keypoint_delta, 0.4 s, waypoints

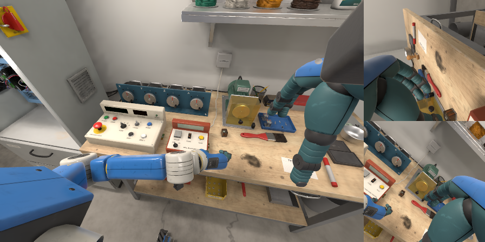R 146 157 129, -1 100 0, 24 0 97, 96, tips 15 -12 123, 21 106 124, 4 106 125. L 121 478 306, 14 62 77, -98 -1 19, 37, tips 15 -20 125, 21 -73 125, 4 -73 125. Base. Camera 1493, 0 70 71, 100 0 0

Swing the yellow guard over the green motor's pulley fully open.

R496500501501500499501499499t500500500 L497500501505500498496500500t500500500i500500500m500499500 B511434500
